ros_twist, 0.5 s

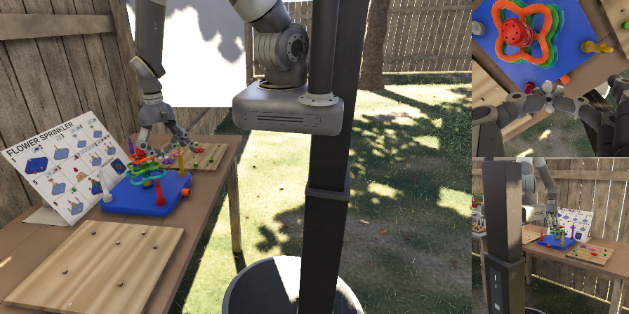R 437 101 172, 0 0 -100, -51 -86 0, 12, tips 0 -21 158, 30 95 176, 0 15 160, -30 98 175. Base. Camera -104 833 559, 32 -84 -43, -94 -33 -5

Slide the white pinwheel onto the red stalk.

twist: {linear: {x: -0.028, y: 0.139, z: -0.058}, angular: {x: 0.00, y: 0.00, z: 0.00}}
gripper: {position: 0.000}
thumb: {thumb_x: 0.000, thumb_y: 0.000, thumb_z: 0.000}
index: {index_x: 0.000, index_y: 0.000, index_z: 0.000}
middle: {middle_x: 0.000, middle_y: 0.000, middle_z: 0.000}
ring: {ring_x: 0.000, ring_y: 0.000, ring_z: 0.000}
cmd_vel: {linear: {x: 0.000, y: 0.000}, angular: {z: 0.000}}
